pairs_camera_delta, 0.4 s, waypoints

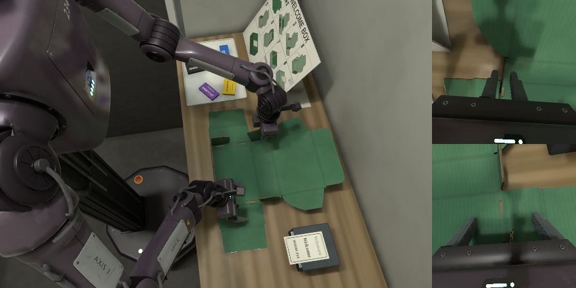R 87 195 963, 60 29 75, 9 90 -42, 100. L 167 -38 1021, 3 43 90, 11 90 -43, 22. Base. Camera 1775, -3 -42 -91

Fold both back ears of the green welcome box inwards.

R: position x=-2 y=+9 z=+11 rotation rx=+0.1 ry=+0.8 rz=+0.0 grip=+1 | L: position x=+1 y=+0 z=+0 grip=-4 | base forward=+0 left=+0 turn_left=+0.0
